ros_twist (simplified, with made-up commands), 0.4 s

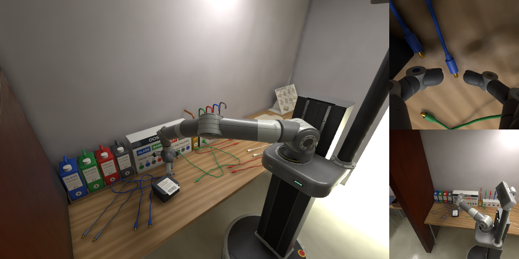R 419 -550 37, -4 6 -100, -59 -81 -2, 28, tips 0 -28 158, 30 124 158, 0 24 160, -30 125 156. Base. Camera 801 277 841, -50 -72 -48, -82 58 -1

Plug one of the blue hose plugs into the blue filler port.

twist: {linear: {x: 0.016, y: -0.001, z: -0.046}, angular: {x: 0.03, y: -0.03, z: -0.31}}
gripper: {position: 0.005}
thumb: {thumb_x: 0.000, thumb_y: 0.009, thumb_z: 0.000}
index: {index_x: 0.000, index_y: 0.000, index_z: 0.000}
middle: {middle_x: 0.000, middle_y: -0.014, middle_z: 0.000}
ring: {ring_x: 0.000, ring_y: 0.000, ring_z: 0.000}
cmd_vel: {linear: {x: 0.000, y: 0.000}, angular: {z: 0.000}}
